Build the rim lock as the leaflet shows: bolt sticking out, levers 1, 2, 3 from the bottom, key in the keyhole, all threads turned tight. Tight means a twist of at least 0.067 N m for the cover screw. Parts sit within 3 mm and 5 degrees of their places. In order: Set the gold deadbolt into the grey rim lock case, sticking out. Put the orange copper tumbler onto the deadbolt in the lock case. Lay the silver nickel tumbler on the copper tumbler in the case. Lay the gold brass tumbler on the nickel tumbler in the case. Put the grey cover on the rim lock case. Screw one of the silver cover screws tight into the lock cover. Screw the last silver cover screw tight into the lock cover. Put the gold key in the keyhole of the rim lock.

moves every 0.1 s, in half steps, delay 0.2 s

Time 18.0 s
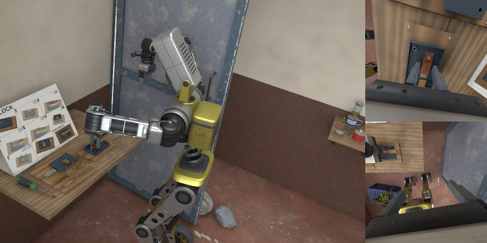C532 R483716673500600500528500596110e526676729 L428789629500600500412500547030e441707563

L450478429e503486441
L442494417e506490440
L439500413
L441502414
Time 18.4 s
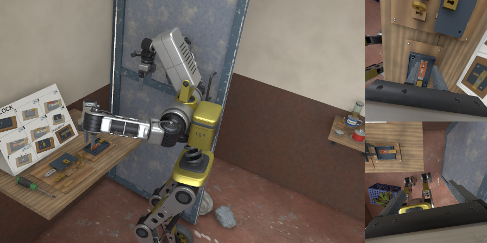C532 R483716673500600500528500596110e526676729 L421781619500600500412500547030e442703554

L441500414
L441500414
L441500414
L442500417
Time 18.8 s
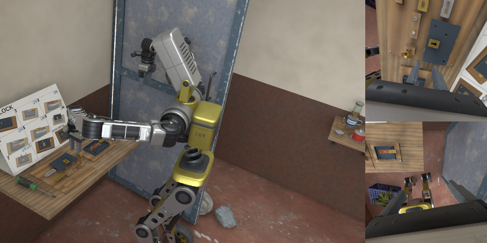C532 R483716673500600500528500596110e526676729 L408781600500600500412500547030e444703542

L443500419
L452502430
L464502448
L475502466
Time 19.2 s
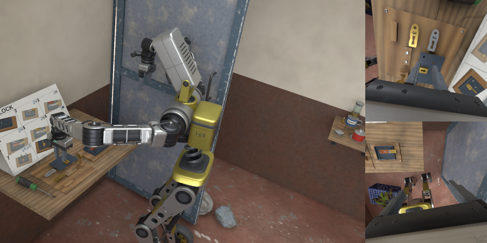C532 R483716673500600500528500596110e526676729 L396781582500600500412500547030e446705534

L484502480
L492504488
L497504497
L498504499
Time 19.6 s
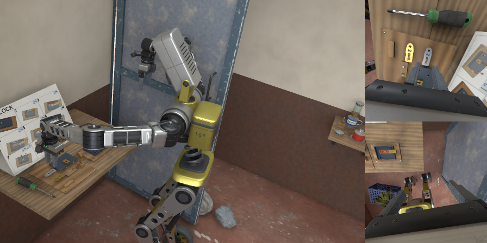C532 R483716673500600500528500596110e526676729 L390782574500600500412500547030e446707533

hold
L500502500
hold
hold
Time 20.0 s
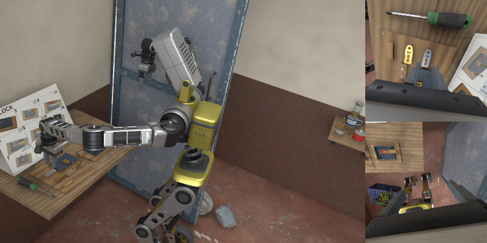C532 R483716673500600500528500596110e526676729 L389782573500600500412500547030e446707533

L500510500
L500522500
L499534502
L499542502
L502538501
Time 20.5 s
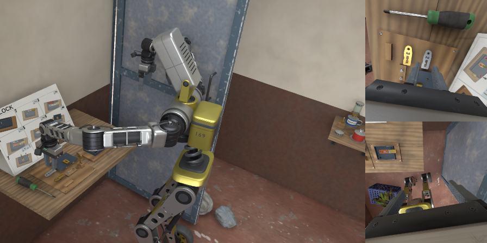C532 R483716673500600500528500596110e526676729 L389786573500600500412500547030e446709533

L500524500
L500512500
L500506500
L500504500
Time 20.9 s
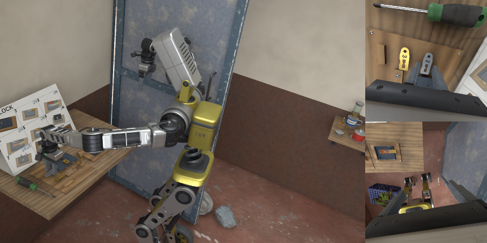C532 R483716673500600500528500596110e526676729 L390792574500600500412500547030e445712535

hold
hold
hold
L500500500500500500470
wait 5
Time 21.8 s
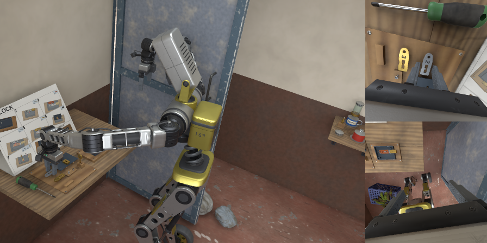C532 R483716673500600500528500596110e526676729 L390793574500600500412500547030e445713535

hold
hold
L500490500
L500476500e499480497
L510464513
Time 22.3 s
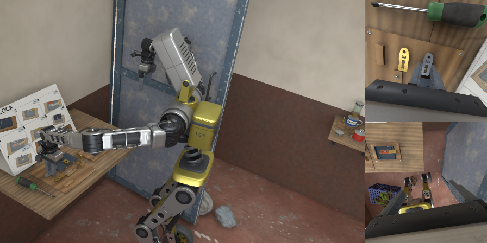C532 R483716673500600500528500596110e526676729 L390793574500600500412500547021e445713535

L525460534
R500500500 L539468556
L551484574
L558496583
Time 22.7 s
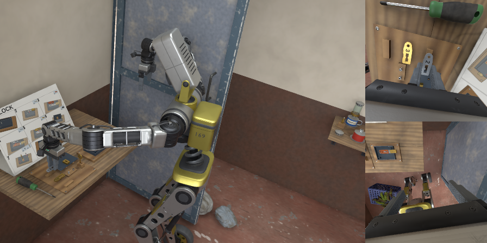C532 R483716673500600500528500596110e526676729 L392787577500600500412500547021e445708534

L559500586
L560500584
L560500584
L558500583
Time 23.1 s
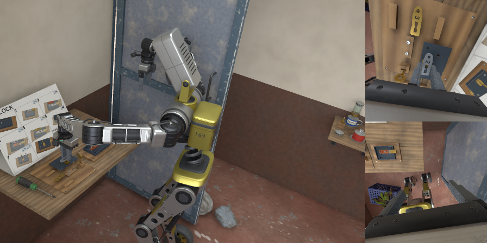C532 R483716673500600500528500596110e526676729 L404784594500600500412500547021e444706539

L557500585e490490559
L558500583
L557500581
L547500568
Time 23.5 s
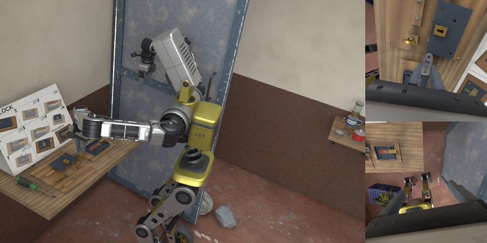C532 R482716673500600500528500596110e526676729 L416785612500600500412500547021e442704549

L535500550
L523502534
L515504521
L508504512
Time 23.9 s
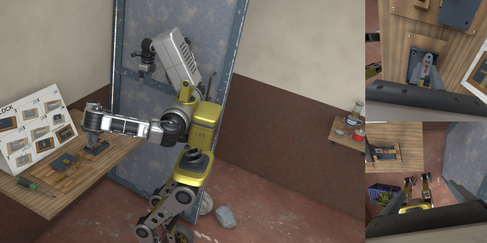C532 R483716674500600500528500596110e526676729 L427784626500600500412500547021e441704560

L503504503
L500504500
hold
hold
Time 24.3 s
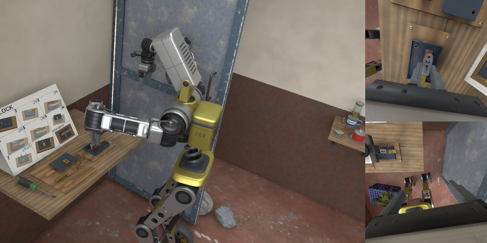C532 R483716673500600500528500596110e526676729 L429785629500600500412500547021e441705563

hold
L500502500
L500506500
L500508500
L500508500
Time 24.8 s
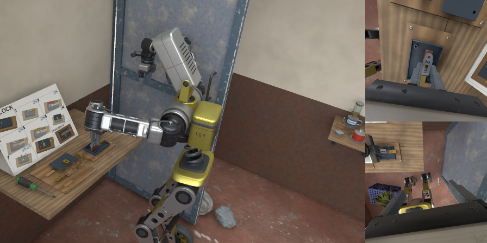C532 R483716673500600500528500596110e526676729 L429786629500600500412500547021e441705563

L500508500
L500508500
L500510500
L500510500
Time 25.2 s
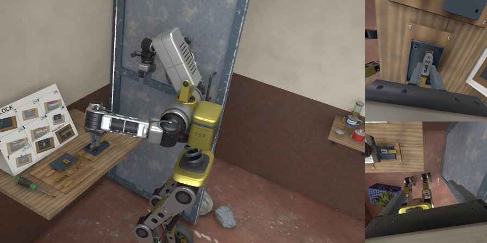C532 R483716673500600500528500596110e526676729 L429788629500600500412500547021e441706563

L500508500
L500508500
L500506500
L500504500
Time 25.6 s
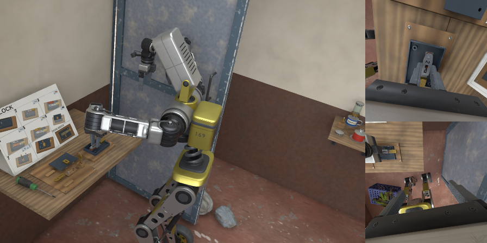C532 R483716673500600500528500596110e526676729 L429790629500600500412500547021e441707564

hold
hold
L500500500
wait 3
L500500500500500500510
L500500500500500500509
hold
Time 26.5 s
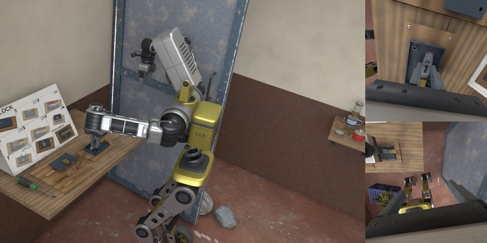C532 R483716673500600500528500596110e526676729 L429790629500600500412500547021e441707564

hold
L500494500
L500480500
L494466493
L478458475
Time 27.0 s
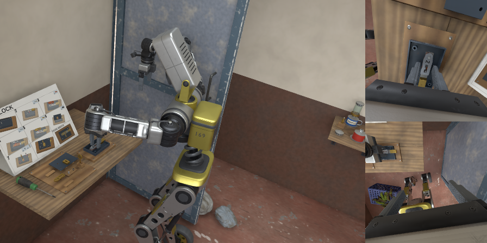C532 R483716673500600500528500596110e526676729 L429790629500600500412500547030e441707564

L457462453
L441480434
L436494421
L439500413
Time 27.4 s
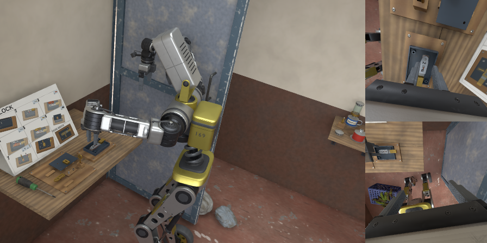C532 R483716673500600500528500596110e526676729 L424782624500600500412500547030e441703558

L445500409
L452500404
L460500400e515496439
L467500399
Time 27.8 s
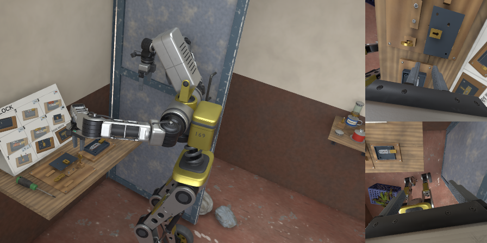C532 R483716673500600500528500596110e526676729 L411781606500600500412500547030e443704545

L473500400
L481502401
L488500410
L497500431
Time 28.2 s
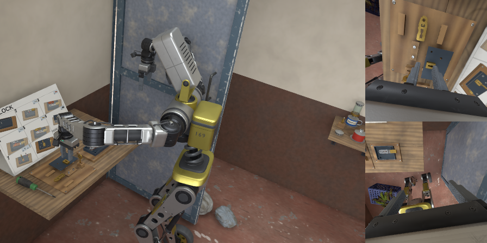C532 R483716673500600500528500596110e526676729 L403781584500600500412500547030e447704531

L500502454
L499504471
L499504482
L499506493
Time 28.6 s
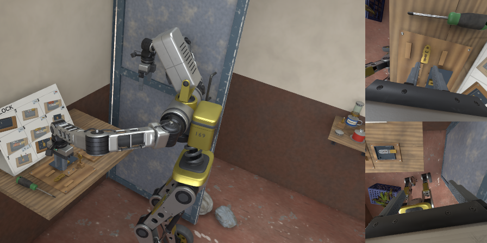C532 R483716673500600500528500596110e526676729 L402781569500600500412500547030e452704521

L501506498
hold
hold
hold
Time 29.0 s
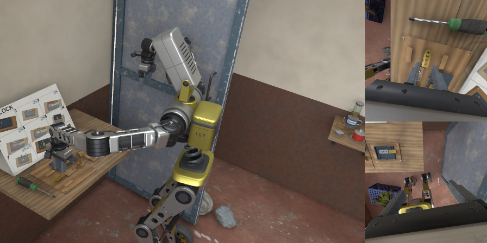C532 R483716673500600500528500596110e526676729 L402782567500600500412500547030e452705520

L499510502
L499522502
L500534500
L500540500
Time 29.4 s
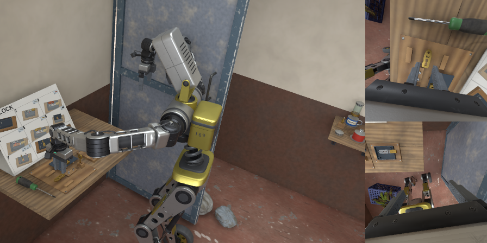C532 R483716673500600500528500596110e526676729 L402784567500600500412500547030e452705520

L500536500
L498526499
L500514500
L499508502
